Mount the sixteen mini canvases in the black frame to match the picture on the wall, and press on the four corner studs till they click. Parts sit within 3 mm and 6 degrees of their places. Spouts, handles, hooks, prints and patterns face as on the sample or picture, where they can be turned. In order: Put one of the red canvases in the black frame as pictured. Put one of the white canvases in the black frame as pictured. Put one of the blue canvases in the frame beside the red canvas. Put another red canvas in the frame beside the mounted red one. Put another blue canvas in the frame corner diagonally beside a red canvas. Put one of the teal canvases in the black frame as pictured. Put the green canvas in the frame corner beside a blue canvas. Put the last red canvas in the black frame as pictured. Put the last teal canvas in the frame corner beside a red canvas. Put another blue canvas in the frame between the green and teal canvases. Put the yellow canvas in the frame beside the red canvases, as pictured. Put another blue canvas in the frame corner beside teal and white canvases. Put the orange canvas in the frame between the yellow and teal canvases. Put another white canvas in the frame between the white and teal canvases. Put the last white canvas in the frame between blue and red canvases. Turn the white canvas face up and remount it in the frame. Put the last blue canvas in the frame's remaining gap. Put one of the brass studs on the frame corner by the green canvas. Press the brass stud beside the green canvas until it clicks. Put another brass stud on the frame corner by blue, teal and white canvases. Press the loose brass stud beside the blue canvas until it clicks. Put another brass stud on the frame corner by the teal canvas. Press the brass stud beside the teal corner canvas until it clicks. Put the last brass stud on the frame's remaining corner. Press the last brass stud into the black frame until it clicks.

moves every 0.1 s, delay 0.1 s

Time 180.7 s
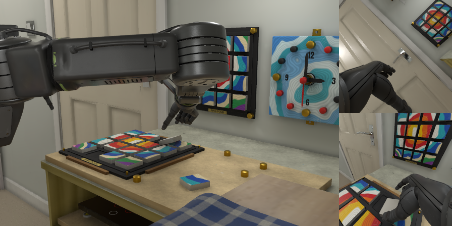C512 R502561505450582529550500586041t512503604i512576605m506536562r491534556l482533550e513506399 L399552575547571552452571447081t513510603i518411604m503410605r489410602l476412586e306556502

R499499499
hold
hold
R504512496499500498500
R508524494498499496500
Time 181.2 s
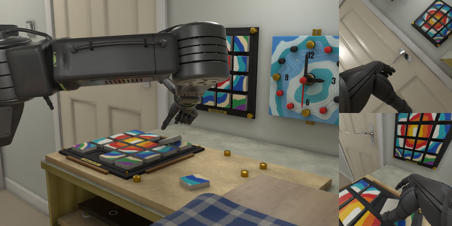C512 R501561505450582529550500586041t512503604i512576605m506536562r491534556l482533550e513506399 L399552575547571552453571447081t513510603i518411604m503410605r489410602l476412586e306556502

R508529494
R505525496t500502500i500497500
R502516498t500505500i500495500
R500510499i500495500e500501504 Le501500502
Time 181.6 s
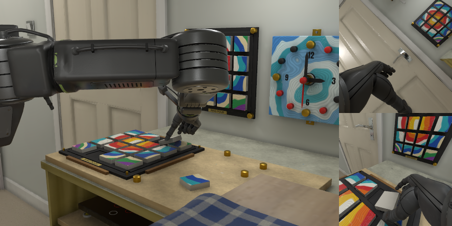C512 R504570503453584527550500587038t512505604i512573605m506536562r491534556l482533550e514510400 L399552575547571552452571447081t513510603i518411604m503410605r489410602l476412586e306556502

Rt500504500i500495500
Rt500503500i500495500
Rt500503500i500495500
Rt501500500i500499500
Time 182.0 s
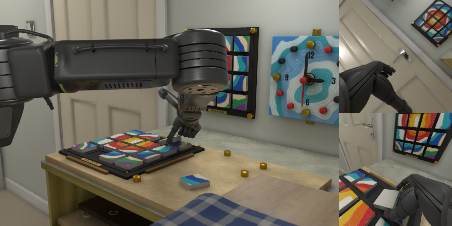C512 R504571504453584527550500587032t512508604i512569605m506536562r491534556l482533550e513510400 L399552575547571552452571447081t513510603i518411604m503410605r489410602l476412586e306556502

Rt501504500i501495500r500500499
Rt501510499i501491499m500500498r500500497l501501498
Rt500513499i501488499m500500497
Rt500512499
R499497499t500513499i501487499m500500497r500500498l500500498
R499484499i501487498r500500498
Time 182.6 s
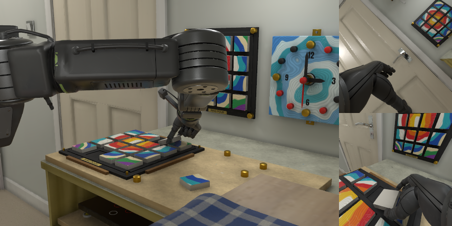C512 R504571503453584527550500587030t513509604i513567605m506536559r491534553l482533548e513510400 L399552575547571552452571447081t513510603i518411604m503410605r489410602l476412586e306556502

R500470498500500499500m500500497r500500498l500500498
R505467492497500495500r500500498l501501498
R511473485494500489500
R518484476489500482500m500500498r500501498l500501498
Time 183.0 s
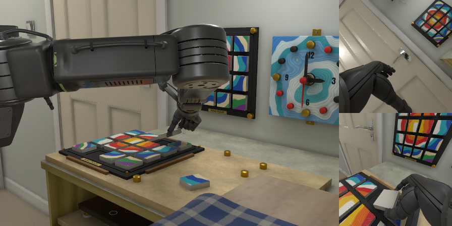C512 R505563502455586526550500587030t512509604i513567605m506536556r492534550l482534545e513505398 L399552575547571552453571448081t513510603i518411604m503410605r489410602l476412586e306556502

R523491470486500476500e497478489
R528494465483500472500e496477489
R531496462482500469500m500501498r500501498l500501499e496480489
R532498459481500467500e496483488
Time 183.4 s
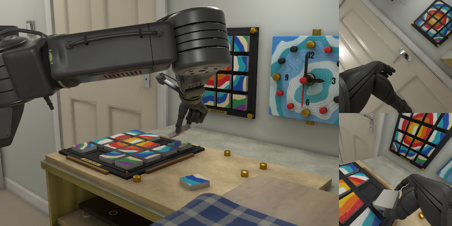C512 R513561493478597512550500587030t512509604i513567605m506537554r492535549l482535544e512499393 L399552575547571552452571447081t513510603i518411604m503410605r489410602l476412586e306556502

R533499458480500466500e497490490
R534499457480501465500e498496490
R534500458480501466500e499501491
R532500460480500467500e501508491
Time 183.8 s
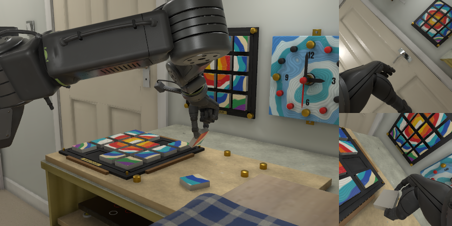C512 R525561479515599492550500587031t512509604i513567605m506538553r492535547l482536543e512497389 L399552575547571552452571447081t513510603i518411604m503410605r489410602l476412586e306556502

R530501462481500469500e501510492
R526505467484500473500e501509495
R521509473487500478500
R514514482491500485500
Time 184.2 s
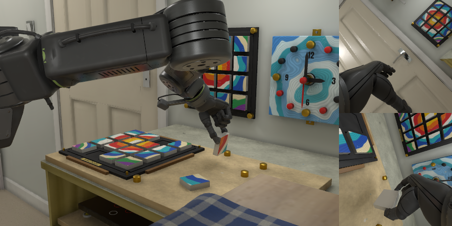C512 R535561467545585474550500587031t512509604i513567605m506538553r492535547l482536543e512499387 L399552575547571552452571447081t513510603i518411604m503410605r489410602l476412586e306556502

R507518490
R502518495
R500514498
R500509498
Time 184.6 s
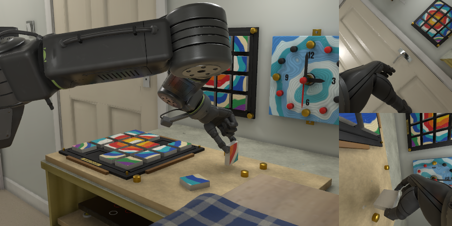C512 R538566464553579469550500587031t512509604i513567605m506538553r492535547l482536543e512502388 L399552575547571552452571447081t513510603i518411604m503410605r489410602l476412586e306556502

R500504499
hold
hold
hold
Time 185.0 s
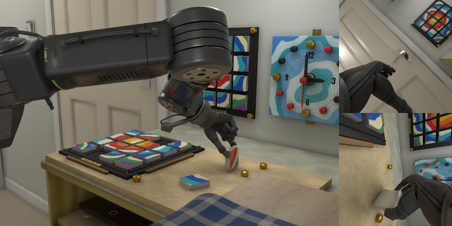C512 R538568464553579469550500587031t512509604i513567605m506538553r492535547l482536543e512502388 L399552575547571552452571447081t513510603i518411604m503410605r489410602l476412586e306556502

R499502499
R499504499t501510499i501491499r500501500
R499504499t500503500i500497500r500501500
Rt500499500i500501500r500499500
R500501500t500499500i500501500r500499500
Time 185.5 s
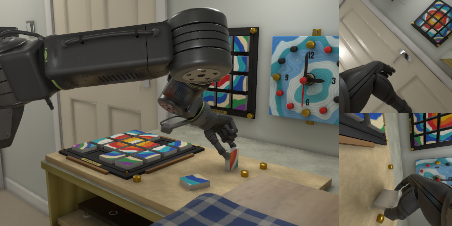C512 R538569464553579469550500587032t512508604i513568605m506538553r492536547l482536543e513503388 L399552575547571552452571447081t513510603i518411604m503410605r489410602l476412586e306556502

Rt500498500i500502500
Rt500498500i500502500
Rt500495500i500506500m500500502r500500501l500499501
Rt500494500i500508500m500499505r500498502l500498504
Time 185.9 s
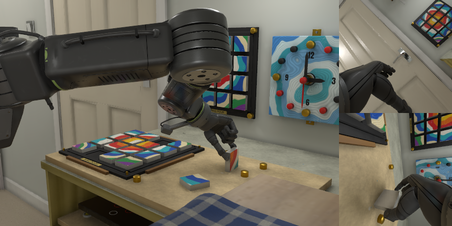C512 R538570464553579469550500587035t512506604i512570605m506538553r492535547l482536543e513503389 L399552575547571552452571447081t513510603i518411604m503410605r489410602l476412586e306556502

R499499499t501496500i500506500m500500505r500499505l500499503
Rm500500505l501499504
R500499498502500504500m500500505r500500503l501499503
R501498498506500510500r500500502
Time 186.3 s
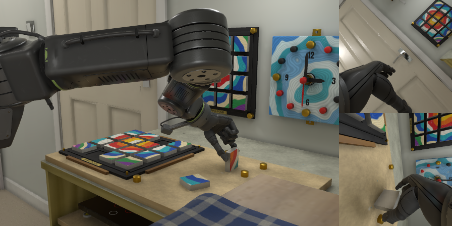C512 R538569464553579469550500587043t513501604i512577605m506537559r492534552l482534547e513503388 L399552575547571552452571447081t513510603i518411604m503410605r489410602l476412586e306556502

R502496497511500518500r500500502l500499502e497508476
R503495497515500525500
R505494496518500531500r500500502l500500501
R505495495521500535500
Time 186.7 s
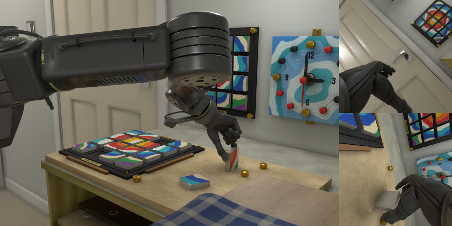C512 R538569464536591478550501587043t513501604i512577605m506537562r492534554l482532550e511505380 L399552575547571552453571448081t513510603i518411604m503410605r489410602l476412586e306556502

R506495496523500537500
R506496496524501539500i500499500
R507497497525501539500t500503500i500497500
R507498496525501539500t500508501i501492501m500500499r500500499l500500499
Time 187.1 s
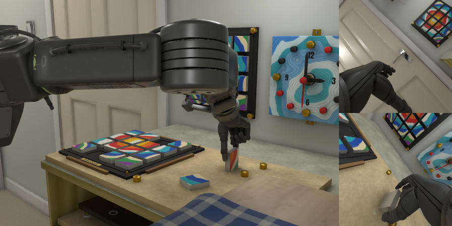C512 R538569463495600500549502587043t513501604i512577605m506537562r492534555l482533550e509508372 L399552575547571552452571448081t513510603i518411604m503410605r489410602l476412586e306556502

R507499497524502538500t500502500i500498500m500500501r499500500l501500500
R506500497523501536500t500499500i500502500r499500500
R505500498521501532500r500500501l500500501
R504500498518501527500i500501500
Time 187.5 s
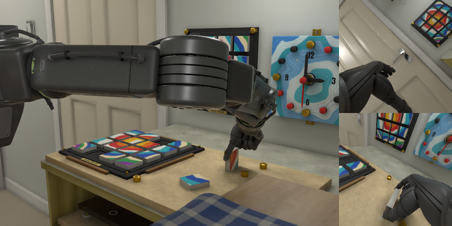C512 R539569463456587523550502587039t513504605i513574606m506537562r491534555l482533550e509514372 L399552575547571552452571448081t513510603i518411604m503410605r489410602l476412586e306556502

R502499499514501520500t500503500i500496500
Ri500496500
R499500500t500503500i500496500
Rt500503500i500496500
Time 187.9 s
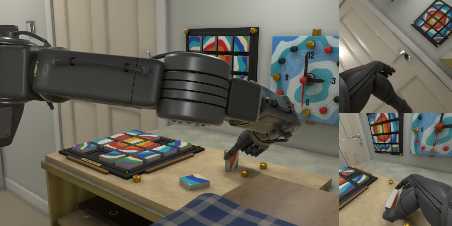C512 R540569463440572535550500587036t513506605i513571606m506537563r492534556l482533550e510517373 L400552575547571552452571448081t513510603i518411604m503410605r489410602l476412586e306556502

Rt500503500i500496500
Rt500503500i500496500
Rt500499500i500500499
Rt500503500i500495500m500500499r500500499l500500499
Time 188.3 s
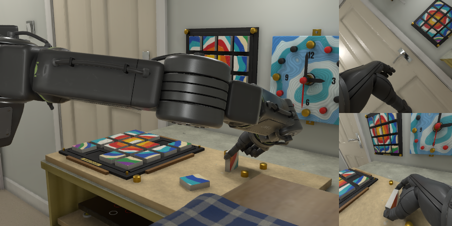C512 R540569463439571536550500586033t513507605i513568605m506537563r492534556l482533550e510518373 L399552575547571552452571448081t513510603i518411604m503410605r489410602l476412586e306556502

R499499499t500509499i501491499m500500497r500500498l501500498
Rt500512499i501488499r500500497
Rm500500497l501500498
Rt501513499i501487498m500500497r500500498l501500498
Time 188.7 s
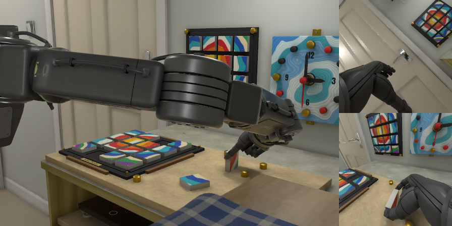C512 R540569463439571535550500586031t513509605i513567605m506537559r492533553l483533548e510518373 L399552575547571552452571448081t513510603i518411604m503410605r489410602l476412586e306556502

Rr500500498
Rm500500497r500500498l500500498
Rr500500498l500500498
hold
Rt501514499m500500498r500500498l500500498
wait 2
R497497501498500496500m500501498r500501499l500501499
